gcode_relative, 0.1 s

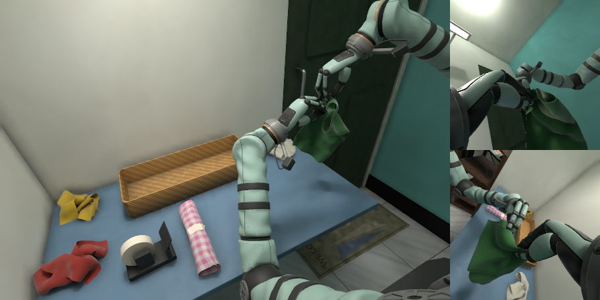R 520 -65 1122, 3 8 -100, 34 94 8, 0, tips 12 30 105, 17 41 105, 4 42 105. L 491 -20 1110, 0 -98 -21, 0 21 -98, 0, tips 12 -34 105, 17 -42 105, 5 -39 106. Base. Camera 98 397 1370, 77 -30 -56, -42 -91 -8

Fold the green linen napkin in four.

G4 P0
